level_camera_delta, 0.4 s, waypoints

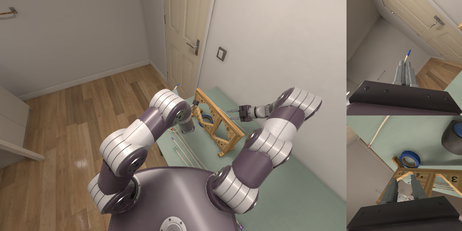R 363 652 475, -63 68 38, 7 54 -84, 36. L 11 501 528, -25 -11 96, 41 89 21, 4. Base. Head 0 54. Camera 821, 0 81 59, 100 0 0

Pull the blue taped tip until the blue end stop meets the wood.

R432543577507473490500 L559649472489537509496 B500500500
